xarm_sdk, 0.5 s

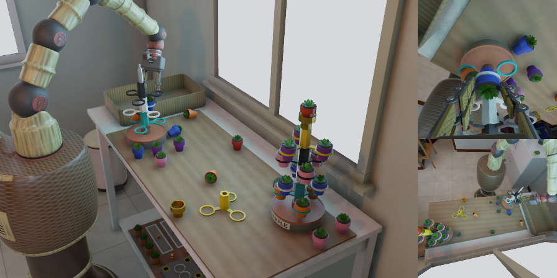R 563 -30 186, -47 -19 -86, 38 -93 0, 47. Base. Camera -667 -1322 992, 68 53 -50, 61 -79 -2
arm.set_servo_cartesian([563.2, -30.3, 185.6, -180.0, 30.4, 22.2])
arm.set_gripper_position(301)
base.move(0.0, 0.0, 0.0)

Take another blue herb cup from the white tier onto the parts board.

arm.set_servo_cartesian([562.4, -27.2, 189.2, -180.1, 30.2, 23.9])
arm.set_gripper_position(282)
base.move(0.1, 0.1, 0.0)
